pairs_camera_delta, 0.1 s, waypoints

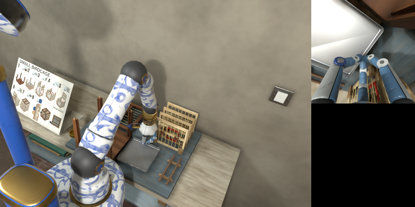R -48 204 1393, -9 76 64, 41 -56 72, 0, tips 0 -9 145, 4 4 145, -6 3 145. Base. Camera 1107, 9 -76 -64

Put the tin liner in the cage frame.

position x=+7 y=-32 z=-48 rotation rx=-0.1 ry=-0.7 rz=-0.5 grip=+48 thumb thumb_x=+0 thumb_y=+32 thumb_z=-25 index index_x=-35 index_y=-22 index_z=-41 middle middle_x=+36 middle_y=-22 middle_z=-41 | base forward=+0 left=+1 turn_left=+0.0
